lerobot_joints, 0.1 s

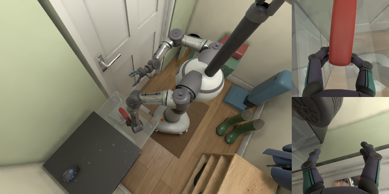R joints 85 2 78 95 -52 20 -31, 301 217 1034, 18 98 5, 20 -9 98, 76, tips 0 -44 96, 8 43 97, -8 43 97. L joints 75 25 -26 92 134 -69 -72, 239 371 694, 56 -12 -82, -20 -98 0, 22, tips 0 16 95, 8 -17 97, -8 -17 97. Torso joints 317. Camera 19 481 1708, 22 -31 -92, -80 -60 1
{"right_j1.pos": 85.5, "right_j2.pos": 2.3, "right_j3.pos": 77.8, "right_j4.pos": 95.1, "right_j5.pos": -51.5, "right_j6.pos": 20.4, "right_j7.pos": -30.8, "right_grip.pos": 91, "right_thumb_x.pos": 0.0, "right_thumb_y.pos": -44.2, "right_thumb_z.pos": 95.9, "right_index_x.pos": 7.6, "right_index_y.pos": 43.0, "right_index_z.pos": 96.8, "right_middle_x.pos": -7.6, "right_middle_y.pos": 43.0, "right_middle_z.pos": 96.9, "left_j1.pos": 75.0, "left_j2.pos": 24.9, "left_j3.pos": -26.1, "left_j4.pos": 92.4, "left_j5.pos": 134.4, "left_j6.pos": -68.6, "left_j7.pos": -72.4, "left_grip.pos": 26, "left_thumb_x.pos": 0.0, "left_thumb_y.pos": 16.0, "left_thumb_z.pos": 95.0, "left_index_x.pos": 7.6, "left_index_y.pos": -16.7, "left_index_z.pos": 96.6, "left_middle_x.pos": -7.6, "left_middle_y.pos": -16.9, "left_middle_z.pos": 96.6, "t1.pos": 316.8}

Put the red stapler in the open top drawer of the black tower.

{"right_j1.pos": 85.3, "right_j2.pos": 2.4, "right_j3.pos": 77.9, "right_j4.pos": 95.0, "right_j5.pos": -51.9, "right_j6.pos": 20.1, "right_j7.pos": -30.6, "right_grip.pos": 91, "right_thumb_x.pos": 0.0, "right_thumb_y.pos": -44.7, "right_thumb_z.pos": 96.0, "right_index_x.pos": 7.6, "right_index_y.pos": 43.5, "right_index_z.pos": 96.8, "right_middle_x.pos": -7.6, "right_middle_y.pos": 43.8, "right_middle_z.pos": 97.1, "left_j1.pos": 72.7, "left_j2.pos": 25.2, "left_j3.pos": -24.5, "left_j4.pos": 89.4, "left_j5.pos": 134.9, "left_j6.pos": -67.6, "left_j7.pos": -72.1, "left_grip.pos": 8, "left_thumb_x.pos": 0.0, "left_thumb_y.pos": -15.1, "left_thumb_z.pos": 74.0, "left_index_x.pos": 7.6, "left_index_y.pos": 14.1, "left_index_z.pos": 76.9, "left_middle_x.pos": -7.6, "left_middle_y.pos": 12.1, "left_middle_z.pos": 82.3, "t1.pos": 316.8}
